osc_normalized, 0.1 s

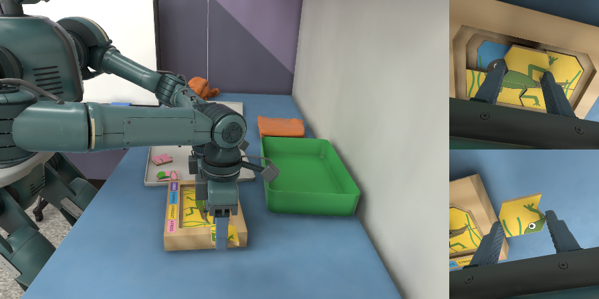R 559 -241 105, 0 0 -100, 25 -97 0, 57. L 504 -64 56, 5 2 -100, 26 -97 -1, 49. Base. Camera 636 -732 498, -13 90 -42, 99 16 3

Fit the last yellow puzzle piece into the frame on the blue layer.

[0.000, 0.000, 0.000, 0.000, 0.000, 0.000, 0.12, 0.000, -0.002, -0.011, -0.006, 0.000, 0.001, 0.28, 0.000, 0.000, 0.000]
